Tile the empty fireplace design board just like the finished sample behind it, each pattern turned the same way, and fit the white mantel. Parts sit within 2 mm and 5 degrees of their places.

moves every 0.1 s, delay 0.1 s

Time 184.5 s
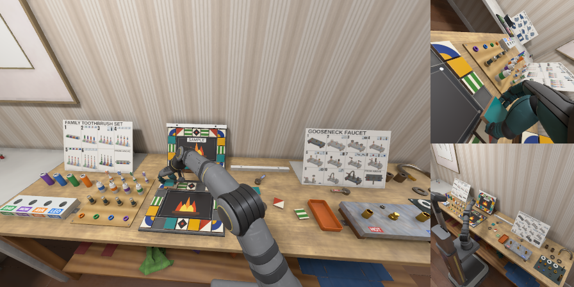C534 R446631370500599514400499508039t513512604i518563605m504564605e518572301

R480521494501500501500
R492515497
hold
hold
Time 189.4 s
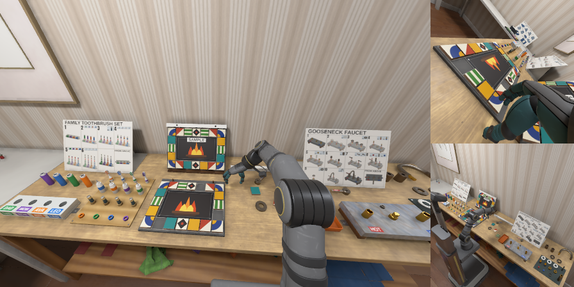C534 R534634370498600502400498502053t513506605i518572606m504572605e552567298

R561514503498499500500
R548519502
R532522501
R517520500
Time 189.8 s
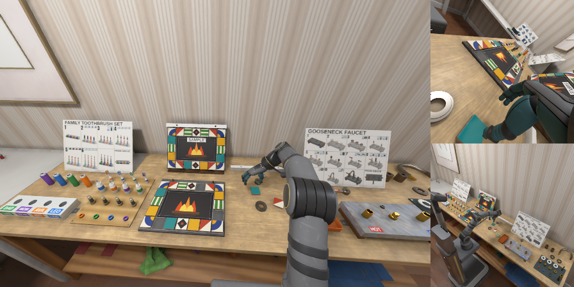C534 R553634373498600500400498500053t513506605i518572606m504572605e558567304

R507512500
R502505500
hold
hold
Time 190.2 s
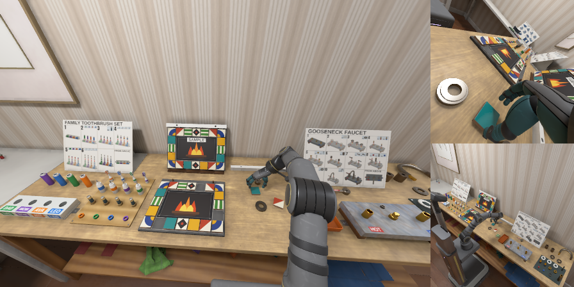C534 R555639372498600500400498500053t513506605i518572606m504572605e559568305

hold
R500500500
R499500500
hold
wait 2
